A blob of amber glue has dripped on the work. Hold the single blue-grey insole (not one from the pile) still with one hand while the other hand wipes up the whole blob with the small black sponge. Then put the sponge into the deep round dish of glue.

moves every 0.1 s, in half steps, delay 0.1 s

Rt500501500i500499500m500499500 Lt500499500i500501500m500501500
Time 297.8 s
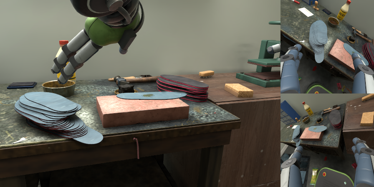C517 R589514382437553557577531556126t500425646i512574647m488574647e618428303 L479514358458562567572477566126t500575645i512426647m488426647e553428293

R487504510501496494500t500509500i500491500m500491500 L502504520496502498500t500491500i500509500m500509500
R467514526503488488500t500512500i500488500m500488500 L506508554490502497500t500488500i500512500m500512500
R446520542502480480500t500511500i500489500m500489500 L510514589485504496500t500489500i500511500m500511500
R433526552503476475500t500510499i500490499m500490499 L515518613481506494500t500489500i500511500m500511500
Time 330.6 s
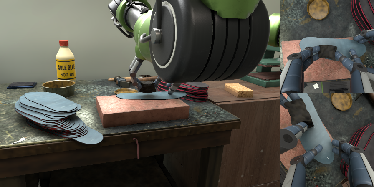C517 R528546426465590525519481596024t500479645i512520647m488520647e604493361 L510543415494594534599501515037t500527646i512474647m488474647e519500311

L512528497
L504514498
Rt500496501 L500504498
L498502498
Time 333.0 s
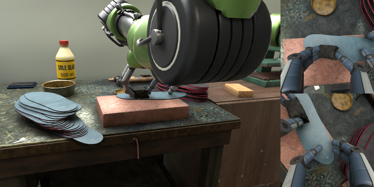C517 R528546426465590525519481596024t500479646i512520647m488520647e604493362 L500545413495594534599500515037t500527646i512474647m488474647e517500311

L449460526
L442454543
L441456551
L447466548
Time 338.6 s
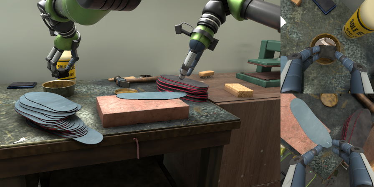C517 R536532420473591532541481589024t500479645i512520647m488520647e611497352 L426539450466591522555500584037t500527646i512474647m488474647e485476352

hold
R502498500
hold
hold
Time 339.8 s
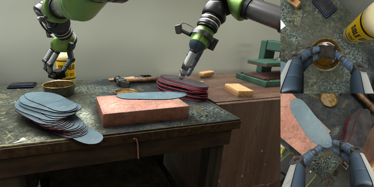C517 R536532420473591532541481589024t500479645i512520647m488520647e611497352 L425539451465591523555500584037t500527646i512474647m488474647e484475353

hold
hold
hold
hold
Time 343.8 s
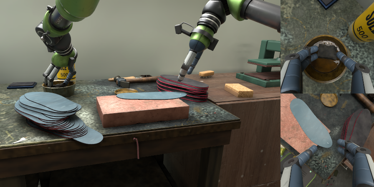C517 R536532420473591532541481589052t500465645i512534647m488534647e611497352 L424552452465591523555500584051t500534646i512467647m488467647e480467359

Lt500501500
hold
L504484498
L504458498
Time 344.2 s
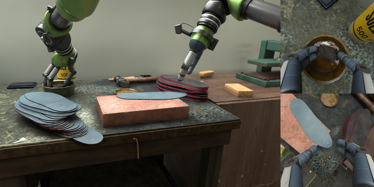C517 R536532420473591532541481589052t500465645i512534647m488534647e611497352 L424552452465591523555500584053t500536646i512466647m488465647e480468359

L508430495
L519404488
L532396478
L545404469
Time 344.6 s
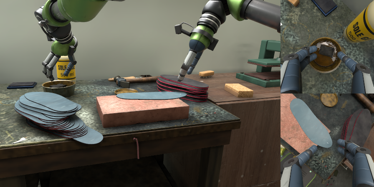C517 R536532420473591532541481589052t500465645i512534647m488534647e611497352 L426538450465591523555500584053t500536646i512466647m488465647e486477352

L549424466
L545444471
L534462478
L519480488
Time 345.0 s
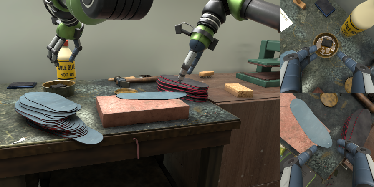C517 R536532420473591532541481589052t500465645i512534647m488534647e611497352 L434526445465591523555500584053t500536646i512466647m488465647e491483346

hold
hold
hold
hold
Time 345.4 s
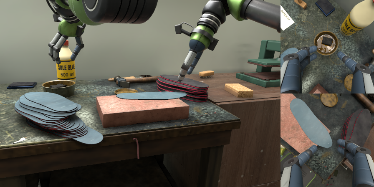C517 R536532420473591532541481589052t500465645i512534647m488534647e611497352 L435526445465591523555500584053t500536646i512466647m488465647e492484345

hold
hold
hold
hold
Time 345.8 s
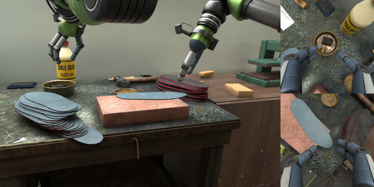C517 R536532420473591532541481589052t500465645i512534647m488534647e611497352 L435526445465591523555500584053t500536646i512466647m488465647e492484345

hold
hold
hold
hold
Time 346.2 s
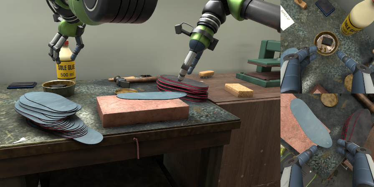C517 R536532420473591532541481589052t500465645i512534647m488534647e611497352 L435526445465591523555500584053t500536646i512466647m488465647e492484345

hold
hold
hold
hold
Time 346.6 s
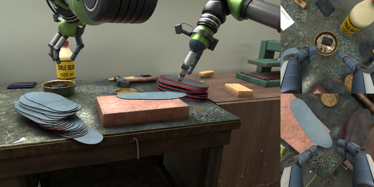C517 R536532420473591532541481589052t500465645i512534647m488534647e611497352 L435526445465591523555500584053t500536646i512466647m488465647e492484345

done
